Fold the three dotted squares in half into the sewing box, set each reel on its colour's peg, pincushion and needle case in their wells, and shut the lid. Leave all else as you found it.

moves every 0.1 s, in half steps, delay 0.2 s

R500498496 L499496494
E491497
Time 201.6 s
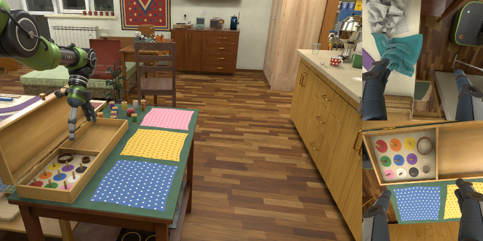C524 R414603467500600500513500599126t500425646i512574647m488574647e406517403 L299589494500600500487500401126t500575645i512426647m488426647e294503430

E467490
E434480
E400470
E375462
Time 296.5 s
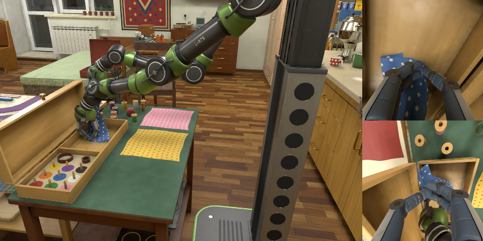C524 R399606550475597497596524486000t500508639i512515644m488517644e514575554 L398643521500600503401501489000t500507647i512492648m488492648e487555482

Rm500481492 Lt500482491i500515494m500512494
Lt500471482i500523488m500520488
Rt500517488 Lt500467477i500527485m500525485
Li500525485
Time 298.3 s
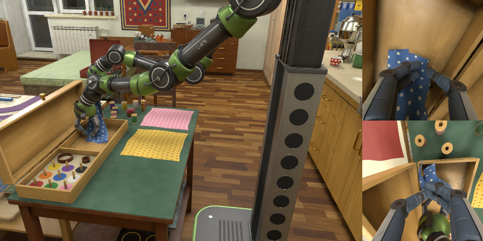C524 R399606550475597497596524486000t500510639i512512644m488516645e514575554 L399637520500600503401501489013t500516645i512486646m488486647e490560480

R502492498 L512480497t500503500i500497500m500496500
R502492498 L513482494t500510500i500489500m500490500
R502490498 L513482494500502500500t500504500i500496500m500497500
R502490498 L513482494t500511500i500489500m500489500
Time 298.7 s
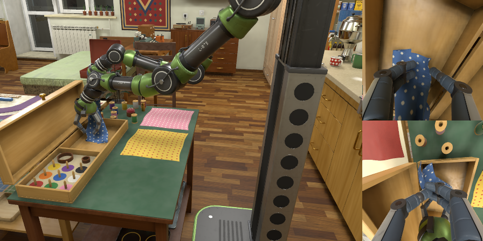C524 R399605550475597497596524486000t500510639i512512644m488516645e514575554 L400634520500600503401501490029t500524646i512478646m488477647e493562479

R502490498 L513484494500502500500t500503500i500497500m500497500
R502492498 L513486494500502500500t500510500i500490500m500489500
R502492500 L512488497t500503500i500497500m500496500
R502492500 L511490495500502500500t500511500i500489500m500489500
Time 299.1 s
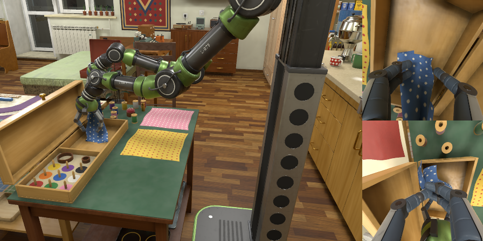C524 R399604550475597497596524486000t500510639i512512644m488516645e514574554 L402631519500600503400500491045t500532646i512470647m488470647e495565478

L510490497t500503500i500497500m500497500
R502494498 Lt500510500i500489500m500490500
L506494497t500509500i500490500m500490500
Lm500491500
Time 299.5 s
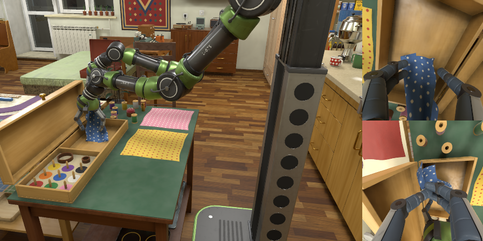C524 R399603550475597497596524486000t500510639i512512644m488516645e514574554 L403630519500600503400500491061t500540646i512462647m488462647e497567477

hold
hold
hold
hold
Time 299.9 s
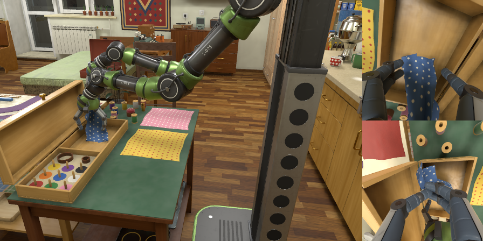C524 R399603550475597497596524486000t500510639i512512644m488516645e513574554 L404629518500600503400500491077t500548646i512453647m488453647e497567477

hold
hold
hold
hold
